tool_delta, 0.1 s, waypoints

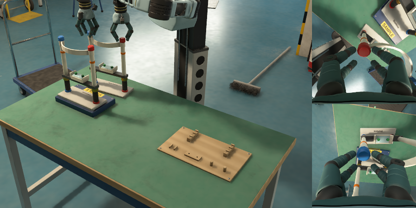R -352 731 1887, 0 100 0, 88 0 -47, 33, tips 19 -25 131, 19 25 131, -19 25 131, -19 -25 131. L -171 731 1827, 0 100 0, -99 0 -14, 34, tips 19 25 131, 19 -25 131, -19 -25 131, -19 25 131. Base. Camera 1787, 0 52 85, 100 0 0

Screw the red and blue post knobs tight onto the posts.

R508516500500500383499t500501499i500500500m500500501r500500500 L508515500500501382500t500500500i500500500m500500500r500500500 B500500500
